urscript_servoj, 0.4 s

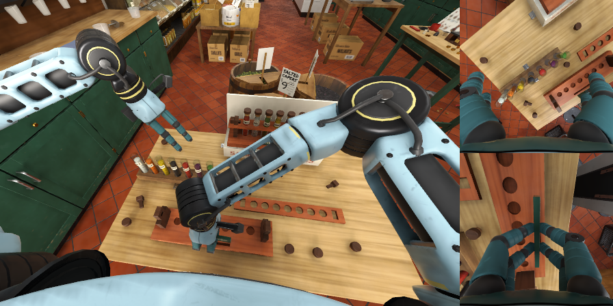R joints 102 -8 -111 114 -84 65 120, 216 81 81, -6 -2 -100, -100 5 6, 1, tips 19 -8 130, 19 9 131, -19 9 130, -19 -8 131. L joints 98 69 -84 117 -80 87 -76, 442 231 251, 14 -20 -97, -59 -80 8, 112, tips 19 82 121, 19 -82 121, -19 -82 121, -19 81 121. Torso joints 696. Base. Head 7 52. Camera 127 12 589, 60 7 -79, 12 -99 0
servoj([1.7718, -0.1320, -1.9293, 1.9863, -1.4740, 1.1285, 2.0973]) # right
rq_move(252) # right
set_thumb([0.019, -0.008, 0.130]) # right
set_index([0.019, 0.009, 0.131]) # right
set_middle([-0.019, 0.009, 0.130]) # right
set_ring([-0.019, -0.008, 0.131]) # right
servoj([1.7103, 1.2014, -1.4596, 2.0506, -1.3963, 1.5119, -1.3306]) # left
rq_move(0) # left
set_thumb([0.019, 0.082, 0.121]) # left
set_index([0.019, -0.082, 0.121]) # left
set_middle([-0.019, -0.082, 0.121]) # left
set_ring([-0.019, 0.081, 0.121]) # left
set_torso([0.696])
set_base([0.000, 0.000, 0.0000])
set_head([0.1225, 0.9134])

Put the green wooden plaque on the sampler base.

servoj([1.7556, -0.2211, -1.9738, 1.9515, -1.5162, 1.1334, 2.1156]) # right
rq_move(255) # right
set_thumb([0.019, 0.013, 0.118]) # right
set_index([0.019, -0.020, 0.111]) # right
set_middle([-0.019, -0.021, 0.111]) # right
set_ring([-0.019, 0.023, 0.110]) # right
servoj([1.7101, 1.2009, -1.4596, 2.0508, -1.3967, 1.5108, -1.3299]) # left
set_thumb([0.018, 0.082, 0.121]) # left
set_ring([-0.019, 0.082, 0.120]) # left
set_base([0.000, 0.000, -0.0001])
